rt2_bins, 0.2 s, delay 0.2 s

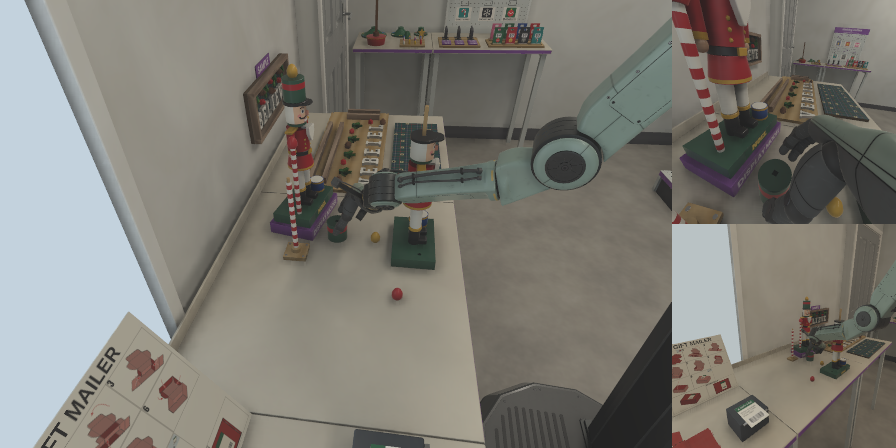R 698 -230 62, 50 -3 -87, -4 -100 0, 71, tips 19 11 149, 31 101 150, 8 102 150, -13 49 80. Base. Camera 500 655 739, 19 -77 -61, -98 -21 -3

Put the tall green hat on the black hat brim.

0 130 128 124 128 128 128 97 128 128 128 128 128 128 128 128 128 128 128 128 128 128 128
